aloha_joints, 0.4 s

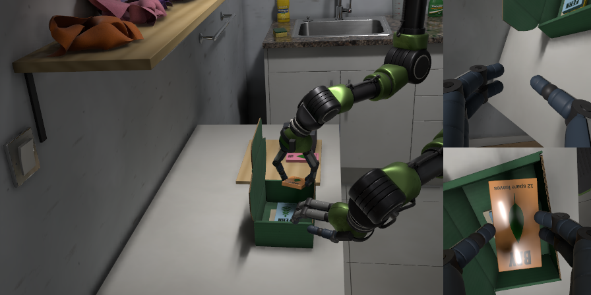R joints -31 -3 94 -35 -71 -118, 456 -67 119, 0 -1 -100, -90 43 -1, 48, tips 0 -34 145, 12 28 146, -12 33 147. L joints 35 5 86 33 -106 -62, 508 294 200, 59 -71 -39, -60 -6 -80, 31, tips 0 25 145, 12 -24 147, -12 -24 147. Torso joints 767. Base. Camera 719 1266 822, -4 -91 -40, -99 8 -8
[0.610, 0.081, 1.499, 0.567, -1.858, -1.080, 0.25, 0.000, 0.025, 0.145, 0.012, -0.024, 0.147, -0.012, -0.024, 0.147, -0.542, -0.048, 1.639, -0.618, -1.232, -2.053, 0.38, 0.000, -0.034, 0.145, 0.012, 0.028, 0.146, -0.012, 0.033, 0.147, 0.767, 0.000, 0.000, 0.000]

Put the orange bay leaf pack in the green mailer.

[0.611, 0.080, 1.501, 0.568, -1.859, -1.080, 0.25, 0.000, 0.025, 0.146, 0.012, -0.024, 0.147, -0.012, -0.024, 0.147, -0.595, 0.030, 1.546, -0.569, -1.145, -2.158, 0.26, 0.000, -0.025, 0.144, 0.012, 0.023, 0.145, -0.012, 0.022, 0.145, 0.767, 0.000, 0.000, 0.000]
